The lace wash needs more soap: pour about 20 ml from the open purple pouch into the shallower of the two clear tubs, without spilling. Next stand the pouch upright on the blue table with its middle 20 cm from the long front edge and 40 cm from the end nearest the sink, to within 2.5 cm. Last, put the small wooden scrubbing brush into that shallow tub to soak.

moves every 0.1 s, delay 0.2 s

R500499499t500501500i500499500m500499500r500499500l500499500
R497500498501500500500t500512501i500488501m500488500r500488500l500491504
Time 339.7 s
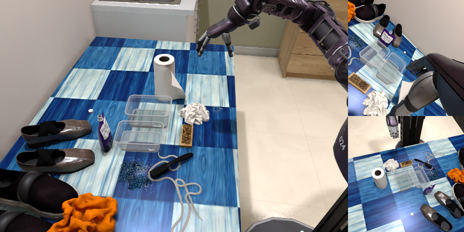C543 R530613446500600500400500508080t513490603i518589604m503590605r489590602l476588586e611594467

R491501495502499501500t500512501i500486501
R485501492503498501500i500489500m500488500r500489500l500492504
R483500491504497501500t500505500m500495500r500496500l501495503
R484498491505498501500i500499500m500499500r500496500
R481500488506497502500t500513500i500494500m500497500r500498500
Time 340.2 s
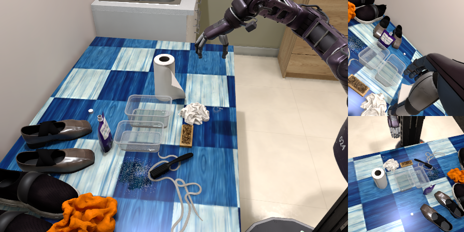C543 R525614444499600503400498506060t513502604i518574605m503575605r490576602l476578591e605598467

R465501482510495503500t500503500i500498500m500499500
R449503475514492504500t500499500i500501500m500499500
R439502470517491505500
R438503468517491505500
R439503468517491505500
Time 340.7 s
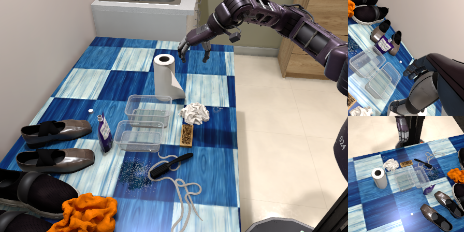C543 R507614436493598521400494496054t512506605i518573605m503574605r490574602l477574592e586596462

R440503469517491506500
R439503470517491506500
R440503470517491506500
R439503470517490506500
R440504470517490506500
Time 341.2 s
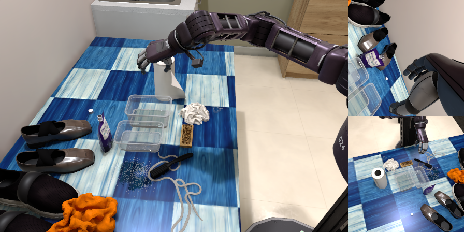C543 R477615422481587545403489479055t512506605i518573605m503574605r490574602l477574592e559596447

R444504472516491505500
R449504474515492505500
R454503477513493505500
R461504480511493504500
R469503484509494503500e487458462
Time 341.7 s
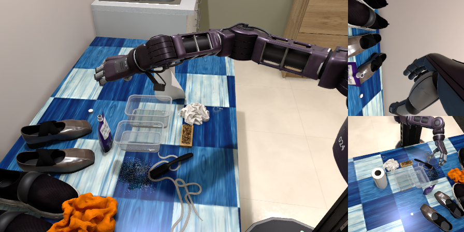C543 R449616410467571562408490463055t512506605i518573605m503574605r490574602l477574592e543595425

R477501488506496503500e491464468
R487498495
R495501498501499501500
R500502499
hold
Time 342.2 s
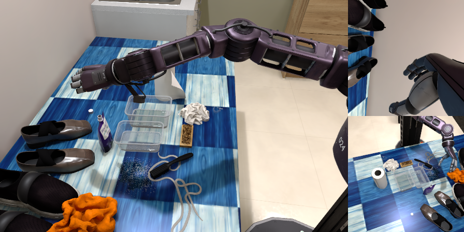C543 R439617405461564566410491457055t513506605i518573605m503574605r490574602l477574592e538585413

hold
R501499498
R501500499
R501504499e500505500
R501511499e500512500
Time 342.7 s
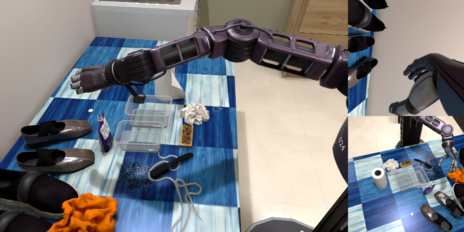C543 R439617405461564566411491456055t512506605i518573605m503574605r490574602l477574592e538585413

R501518499e500519500
R501524499e500524500
R501529499e500527500
R501529499e500528500
R501525499e500526500
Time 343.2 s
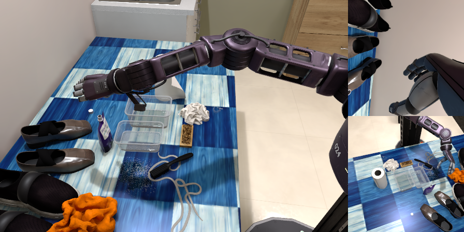C543 R439627406461564566411491456055t512506605i518573605m503574605r490574602l477574592e538594413

R501524498e500525500
R501521499e500523500
R501521499e500522500
R501519499e500521500
R501519499e500520500
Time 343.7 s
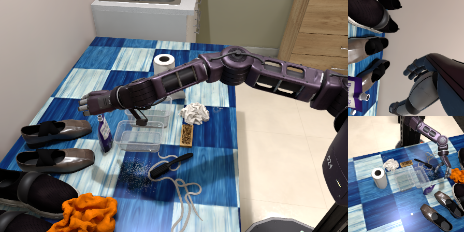C543 R439639406461564566411491456055t512506605i518573605m503574605r490574602l477574592e538606413

R501518499e500519500
R501518499e500519500
R501517499e500519500
R501515499e500517499
R501510499e501514499
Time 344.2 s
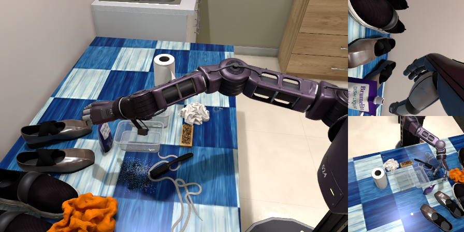C543 R439648405461564566411491456055t512506605i518573605m503574605r490574602l477574592e538616413

hold
hold
hold
hold
R501500499
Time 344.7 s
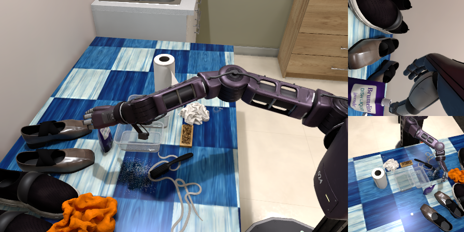C543 R439651405461564566411491456055t512506605i518573605m503574605r490574602l477574592e538619413

R500501499
R497511500500501500500
R494524502500502500500e495512489
R491537506500503500500e494520485
R490541510e493526484
R493537516e495526491
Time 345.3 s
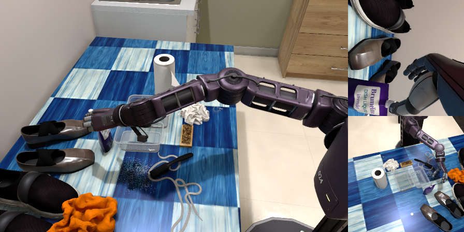C543 R437657406462564567410491458055t512506605i518573605m503574605r490574602l477574592e537623409

R497529519
R501520518500501501500
R501513514
R501507507
hold
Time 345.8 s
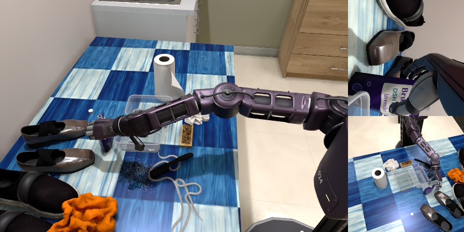C543 R435672414463564567409490460055t513506605i518573605m503574605r490574602l477574592e536632408

hold
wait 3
R502498499
hold
hold
hold
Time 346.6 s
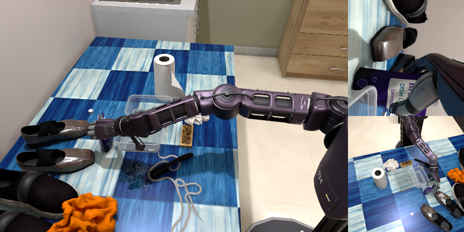C543 R435673415463564568409490460055t513506605i518573605m503574605r490574602l477574592e536632409

R501501498t500504500i500495500m500495500r500496500l499498500
R501503498r500495500l499497500
R501504499t500504500i500495500m500495500r500495500l500498499
Rt500504500i500495500m500495500r500495500l500500499
R501500499t500504500i500495500m500495500r500495500l499502498
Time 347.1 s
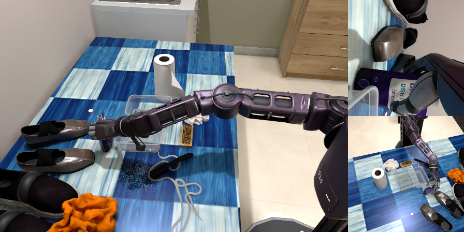C543 R435674415463564567409490460047t513509605i518569605m503569605r490570602l477569593e536633408

Rt500504500i500495500m500495500r500495500
Rt500504500i500495500m500495500r500495500l499506498
Rt500504500i500495500m500495500r500495500l500506499
Rt500504500i500495500m500495500r500495500
Rt500504500i500495500m500495500r500495500
